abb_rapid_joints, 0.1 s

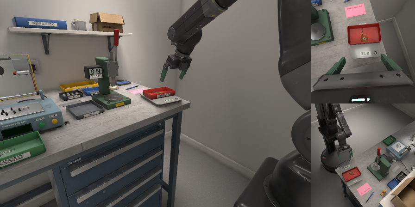R joints 10 34 83 0 36 0, 637 -168 151, 45 -8 -89, -17 -98 0, 110. Torso joints 491. Camera 105 428 324, 69 -63 -37, -67 -74 2
MoveAbsJ [10.0,33.6,83.1,0.0,36.3,0.0], vmax, fine, tool0;
g_MoveTo 110.0;
Set_torso [491.2];

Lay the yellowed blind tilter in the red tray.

MoveAbsJ [9.6,32.1,84.7,-0.9,36.7,1.3], vmax, fine, tool0;
